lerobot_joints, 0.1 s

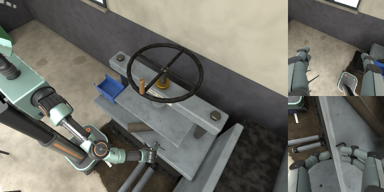R joints -15 63 46 -72 56 128, 321 -702 39, 36 17 -92, 93 -16 34, 21, tips 0 -21 129, 12 17 130, -12 17 130. L joints 53 125 114 -67 97 -54, 302 484 716, 57 29 -77, 41 -91 -4, 126, tips 0 75 145, 12 -74 147, -12 -74 147. Torso joints 868. Camera 66 -825 1247, 41 33 -85, 62 -78 0
{"right_j1.pos": -14.5, "right_j2.pos": 63.4, "right_j3.pos": 45.9, "right_j4.pos": -71.9, "right_j5.pos": 55.7, "right_j6.pos": 127.6, "right_grip.pos": 17, "right_thumb_x.pos": 0.0, "right_thumb_y.pos": -21.3, "right_thumb_z.pos": 128.7, "right_index_x.pos": 11.5, "right_index_y.pos": 17.4, "right_index_z.pos": 129.9, "right_middle_x.pos": -11.5, "right_middle_y.pos": 17.0, "right_middle_z.pos": 130.0, "left_j1.pos": 52.6, "left_j2.pos": 125.4, "left_j3.pos": 113.8, "left_j4.pos": -67.3, "left_j5.pos": 97.4, "left_j6.pos": -54.1, "left_grip.pos": 100, "left_thumb_x.pos": 0.0, "left_thumb_y.pos": 75.1, "left_thumb_z.pos": 145.4, "left_index_x.pos": 11.5, "left_index_y.pos": -74.1, "left_index_z.pos": 146.5, "left_middle_x.pos": -11.5, "left_middle_y.pos": -74.1, "left_middle_z.pos": 146.5, "t1.pos": 867.7}

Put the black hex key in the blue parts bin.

{"right_j1.pos": -2.3, "right_j2.pos": 61.3, "right_j3.pos": 42.3, "right_j4.pos": -94.4, "right_j5.pos": 63.1, "right_j6.pos": 130.1, "right_grip.pos": 17, "right_thumb_x.pos": 0.0, "right_thumb_y.pos": -19.7, "right_thumb_z.pos": 128.8, "right_index_x.pos": 11.5, "right_index_y.pos": 19.0, "right_index_z.pos": 130.8, "right_middle_x.pos": -11.5, "right_middle_y.pos": 18.6, "right_middle_z.pos": 130.8, "left_j1.pos": 52.6, "left_j2.pos": 125.4, "left_j3.pos": 113.8, "left_j4.pos": -67.4, "left_j5.pos": 97.4, "left_j6.pos": -54.1, "left_grip.pos": 100, "left_thumb_x.pos": 0.0, "left_thumb_y.pos": 75.2, "left_thumb_z.pos": 145.4, "left_index_x.pos": 11.5, "left_index_y.pos": -74.1, "left_index_z.pos": 146.5, "left_middle_x.pos": -11.5, "left_middle_y.pos": -74.1, "left_middle_z.pos": 146.5, "t1.pos": 867.7}
